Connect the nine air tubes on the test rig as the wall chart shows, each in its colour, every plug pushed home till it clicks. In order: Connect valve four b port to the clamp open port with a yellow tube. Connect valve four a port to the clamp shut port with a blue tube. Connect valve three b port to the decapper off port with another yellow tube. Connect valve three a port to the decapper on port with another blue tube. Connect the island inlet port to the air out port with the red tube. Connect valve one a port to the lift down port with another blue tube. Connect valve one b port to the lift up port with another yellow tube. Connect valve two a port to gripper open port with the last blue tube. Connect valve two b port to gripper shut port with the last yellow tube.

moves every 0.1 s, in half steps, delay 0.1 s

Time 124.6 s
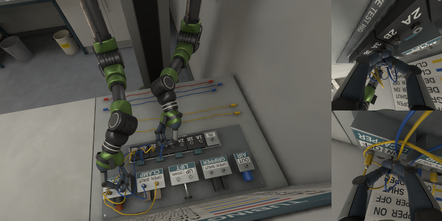C561 R446657259513570430587527542000t500497642i512498642m488513647e427628387 L487660298476572434577473442000t500504642i512503643m488487646e518634425

Rt500529477i500481487m500467481 Lt500471478i500520487m500531483
Rt500529478i500482488 Li500519487
hold
hold
R501518502 L498512501
R502524503 L499520503
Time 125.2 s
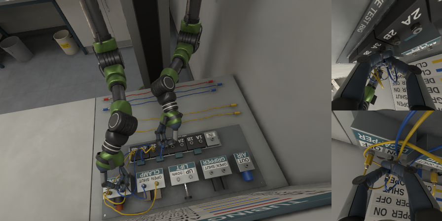C561 R445657259513570430587527542000t500497642i512496642m488513647e427628387 L487660298476572434577472442000t500504642i512504642m488487646e518634425

R502526503 L499526503
R502530503 L499530503
R502530503 L499528503
R501528502
hold
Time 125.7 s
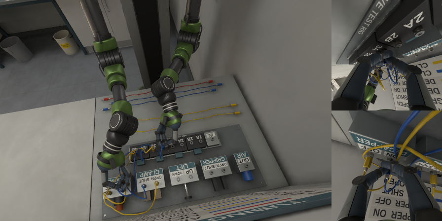C561 R446658259513569429587527542000t500496642i512496641m488512646e427628388 L487662299476571434577472443000t500504642i512505642m488488646e518634425

R501522502
R500514500 L500510500
R500508500 L500502500
R500506500
hold
